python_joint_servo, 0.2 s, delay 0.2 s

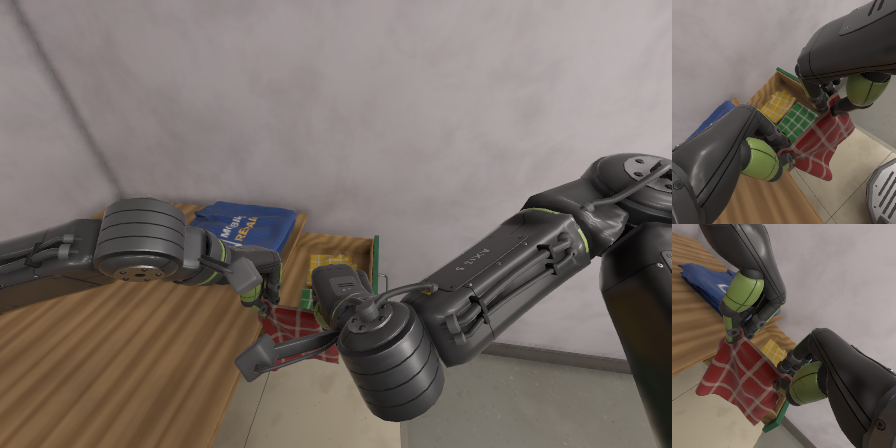R joints 106 18 -95 140 47 -94 114, 359 23 964, 27 15 -95, 94 18 29, 0, tips 14 36 124, 21 48 125, 4 48 125, -13 47 122, -28 49 109. L joints 87 53 -70 135 76 -80 58, 372 110 963, -8 -7 -99, -89 45 4, 0, tips 15 -35 124, 21 -49 125, 5 -47 126, -13 -47 122, -28 -49 109. Torso joints 333. Base. Head 0 36. Camera 111 1 1318, 81 0 -59, 0 -100 0
right.servo_j([1.852, 0.321, -1.665, 2.444, 0.826, -1.637, 1.992])
right.gripper.move(0.000)
right.move_thumb(0.014, 0.036, 0.124)
right.move_index(0.021, 0.048, 0.125)
right.move_middle(0.004, 0.048, 0.125)
right.move_ring(-0.013, 0.047, 0.122)
right.move_little(-0.028, 0.049, 0.109)
left.servo_j([1.524, 0.930, -1.223, 2.363, 1.318, -1.392, 1.006])
left.gripper.move(0.000)
left.move_thumb(0.015, -0.035, 0.124)
left.move_index(0.021, -0.049, 0.125)
left.move_middle(0.005, -0.047, 0.126)
left.move_ring(-0.013, -0.047, 0.122)
left.move_little(-0.028, -0.049, 0.109)
torso.move(0.333)
base.move(0.000, 0.000, 0.000)
head.move(0.000, 0.628)

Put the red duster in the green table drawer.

right.servo_j([1.852, 0.321, -1.664, 2.445, 0.826, -1.638, 1.993])
right.move_thumb(0.020, 0.074, 0.103)
right.move_index(0.018, 0.025, 0.112)
right.move_middle(0.005, 0.038, 0.119)
left.servo_j([1.525, 0.930, -1.222, 2.365, 1.318, -1.392, 1.007])
left.move_thumb(0.020, -0.075, 0.103)
left.move_index(0.018, -0.025, 0.113)
left.move_middle(0.005, -0.035, 0.119)
left.move_ring(-0.013, -0.048, 0.122)
left.move_little(-0.028, -0.050, 0.109)
base.move(0.005, -0.002, -0.035)
head.move(0.000, 0.630)
